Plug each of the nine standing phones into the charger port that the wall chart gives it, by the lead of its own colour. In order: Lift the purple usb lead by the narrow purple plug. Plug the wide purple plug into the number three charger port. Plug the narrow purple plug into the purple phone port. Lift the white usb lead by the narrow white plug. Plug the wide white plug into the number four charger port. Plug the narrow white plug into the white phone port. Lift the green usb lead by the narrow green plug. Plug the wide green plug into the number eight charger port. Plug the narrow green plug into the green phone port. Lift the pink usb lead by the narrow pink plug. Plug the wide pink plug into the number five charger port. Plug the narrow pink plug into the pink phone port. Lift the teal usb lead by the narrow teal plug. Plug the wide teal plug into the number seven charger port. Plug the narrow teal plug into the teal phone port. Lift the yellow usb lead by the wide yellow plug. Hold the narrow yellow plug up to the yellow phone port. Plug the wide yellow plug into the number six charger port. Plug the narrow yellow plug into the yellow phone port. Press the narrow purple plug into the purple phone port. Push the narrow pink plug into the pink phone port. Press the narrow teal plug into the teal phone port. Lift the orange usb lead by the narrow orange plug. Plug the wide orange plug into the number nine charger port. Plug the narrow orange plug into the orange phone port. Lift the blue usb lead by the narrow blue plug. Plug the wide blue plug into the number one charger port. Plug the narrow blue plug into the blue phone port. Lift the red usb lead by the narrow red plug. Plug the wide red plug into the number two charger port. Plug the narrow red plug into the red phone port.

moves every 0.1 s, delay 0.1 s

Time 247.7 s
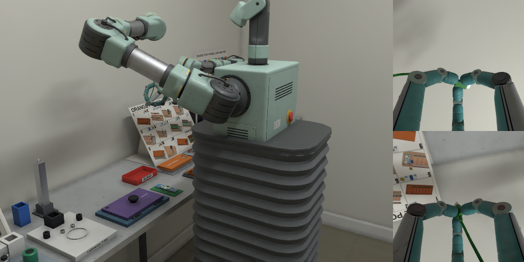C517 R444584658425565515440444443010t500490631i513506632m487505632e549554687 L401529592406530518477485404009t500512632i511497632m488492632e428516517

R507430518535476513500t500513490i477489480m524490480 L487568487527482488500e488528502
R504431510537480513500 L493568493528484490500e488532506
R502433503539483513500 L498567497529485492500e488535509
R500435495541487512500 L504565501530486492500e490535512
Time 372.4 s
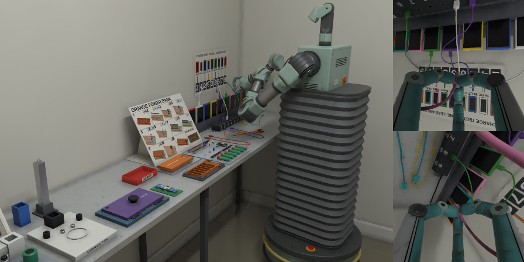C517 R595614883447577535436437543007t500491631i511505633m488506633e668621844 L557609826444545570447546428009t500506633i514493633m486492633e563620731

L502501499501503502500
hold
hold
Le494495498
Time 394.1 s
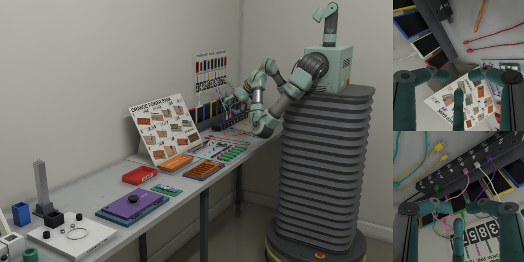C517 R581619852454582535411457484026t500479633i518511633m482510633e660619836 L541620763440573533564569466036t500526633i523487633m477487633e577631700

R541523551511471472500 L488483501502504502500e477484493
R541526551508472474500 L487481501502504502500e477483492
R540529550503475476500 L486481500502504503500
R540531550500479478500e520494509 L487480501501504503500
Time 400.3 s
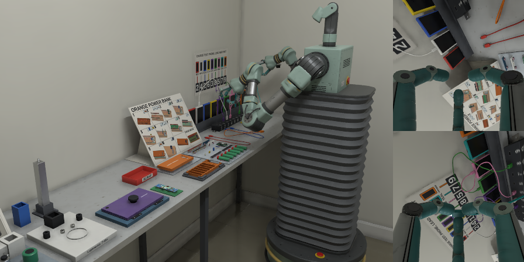C517 R595578871423537552477559423015t500484632i514507632m486508632e677615845 L537609769439568541557573462036t500526633i523487633m477487633e568624703

R479435474538495513500e475501494 L510498506
R478433471534497512500e466493498 L512498508e505501513
R476433468525499509500e451481501 L515498511e493492507
R476435466516500506500e438471500 L517497512e474477497
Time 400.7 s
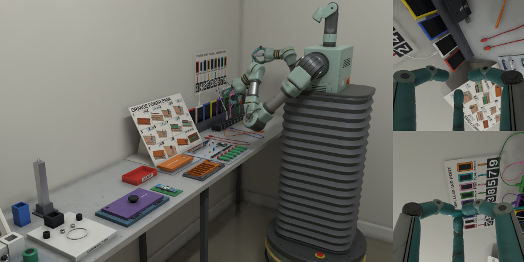C517 R587555862417502555470583453015t500484632i514507632m486508632e666613844 L540609772439568541557573462036t500526633i523487633m477487633e570624707

R477439464e429463496 L519497513e463465494
R478444462e427459489 L519498513e462461497
R479447461e428456482 L521499514e468461504
R480449460e432455476 L523498515e474463510
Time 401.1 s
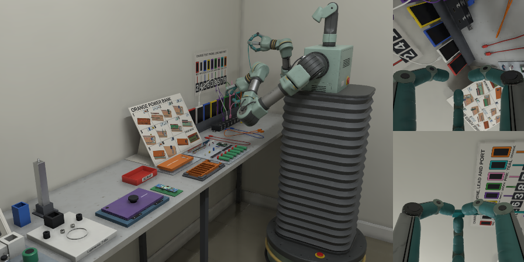C517 R578534850417493555467586461015t500484632i514507632m486508632e640599841 L546609777439568540556574463036t500526633i523487633m477487633e558611706

R481451459e437455470 L524497516e479464516
R480453457e443456466 L525497517e484466521
R479454456e449456463 L526497518e487466524
R479455455e456457462 L526498518e491465527
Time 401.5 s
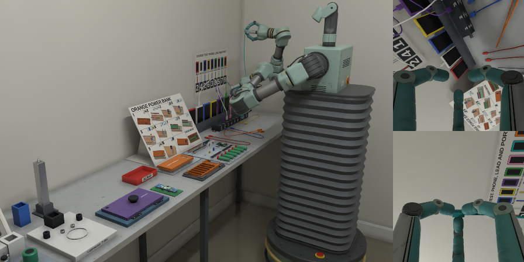C517 R571518836417493555467586461015t500484632i514507632m486508632e618583829 L554609783439568540556574463036t500526633i523487633m477487633e551598712

R479457454e463457462 L526497518e494465528
R479458453e469459463 L527497519e498467530
R478459453e475459464 L527497520e502468532
R479461454 L527498519e505471531
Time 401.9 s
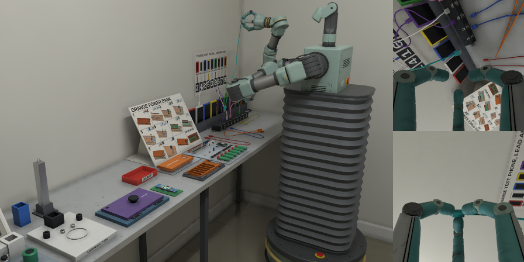C517 R562503821417494555467586461015t500484632i514507632m486508632e605567815 L563609790439568540557573463036t500526633i523487633m477487633e549584723

R482468460 L523498516e506477526
R487476469 L518498512e506485519
R493486481 L511498507
hold
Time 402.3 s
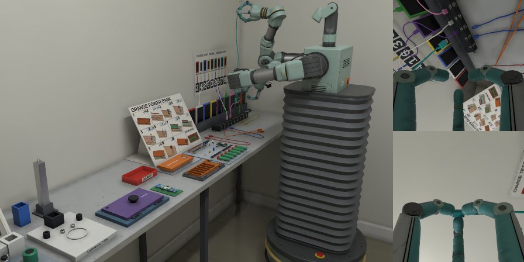C517 R555493807417494556468586461015t500484632i514507632m486508632e601557805 L570609796439568540557573463036t500526633i523487633m477487633e551576731

Rm511492493
hold
hold
hold
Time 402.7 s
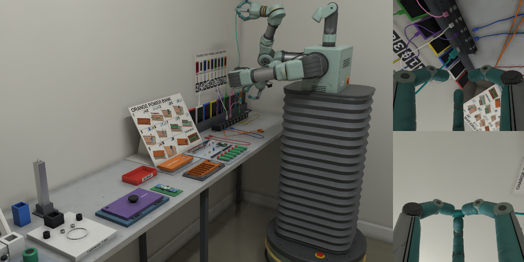C517 R555492806417493555467586461015t500484632i513507632m486507632e601557805 L570609796439568541557573462036t500526633i523487633m477487633e551576731

hold
L503498499
R503499500 L503498500
hold
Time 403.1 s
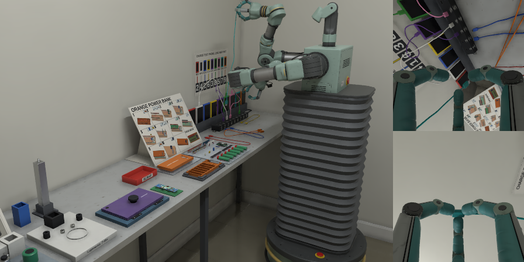C517 R555492806417493555467586461015t500484633i513507632m486507632e601557805 L570609796439568541557573462036t500526633i523487633m477487633e551575731

hold
hold
hold
hold
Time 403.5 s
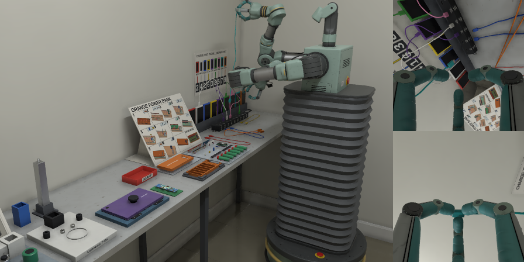C517 R555492807417493555467586461015t500484633i513507632m486507632e601557805 L571608796439568541557573462036t500526633i523487633m477487633e551575732

hold
hold
hold
hold
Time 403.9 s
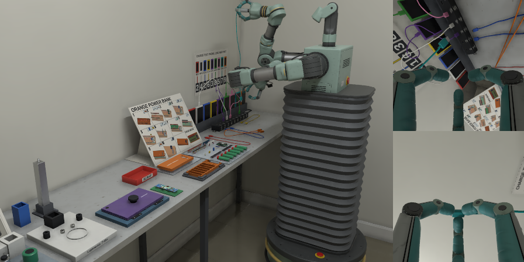C517 R555492807417493555467586461015t500484633i513507632m486507632e601557805 L571608796439568541557573462036t500526633i523487633m477487633e551575732

hold
hold
hold
hold
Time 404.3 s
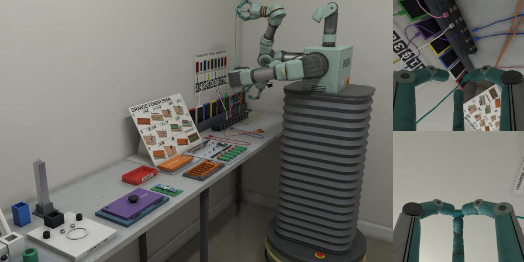C517 R555492807417493555467586461015t500484633i513507632m486507632e601557805 L571608796439568541557573462036t500526633i523487633m477487633e551575732

hold
hold
hold
hold
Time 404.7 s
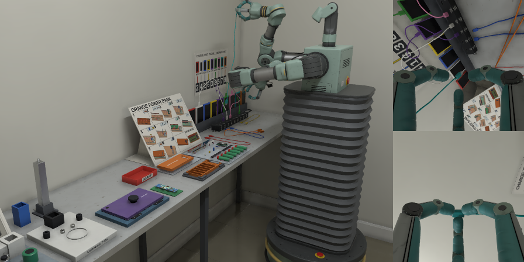C517 R555492807417493555467586461015t500484633i513507632m486507632e601557805 L571608796439568541557573462036t500526633i523487633m477487633e551575732

hold
hold
hold
hold
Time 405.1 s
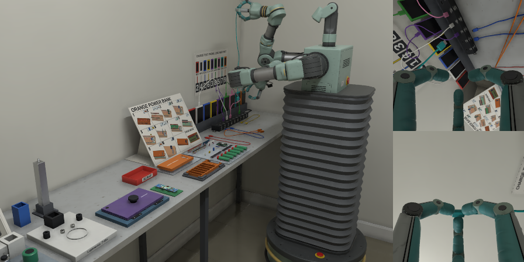C517 R555492807417493555467586461015t500484633i513507632m486507632e601557805 L571608796439568541557573462036t500526633i523487633m477487633e551575732

hold
hold
hold
hold
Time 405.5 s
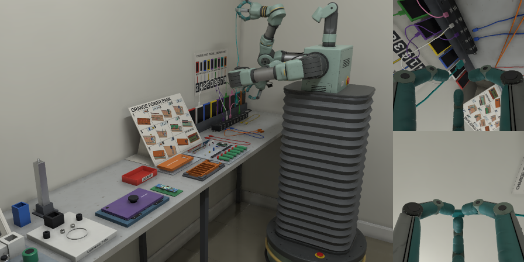C517 R555492807417493555467586461015t500484633i513507632m486507632e601557805 L571608796439568541557573462036t500526633i523487633m477487633e551575732

hold
hold
hold
hold
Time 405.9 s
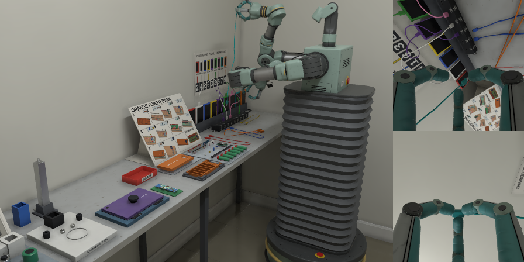C517 R555492807417493555467586461015t500484633i513507632m486507632e601557805 L571608796439568541557573462036t500526633i523487633m477487633e551575732

hold
hold
hold
hold
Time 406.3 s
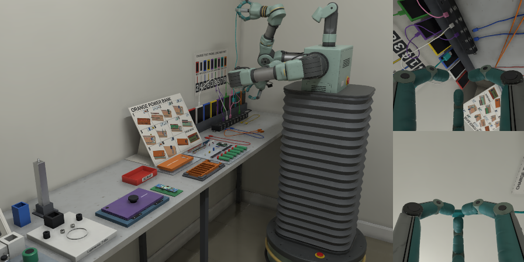C517 R555492807417493555467586461015t500484633i513507632m486507632e601557805 L571608796439568541557573462036t500526633i523487633m477487633e551575732

hold
hold
hold
hold
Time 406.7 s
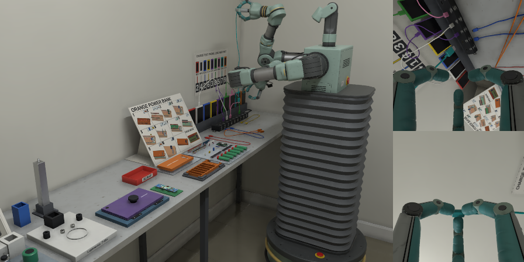C517 R555492807417493555467586461015t500484633i513507632m486507632e601557805 L571608796439568541557573462036t500526633i523487633m477487633e551575732

hold
hold
hold
hold
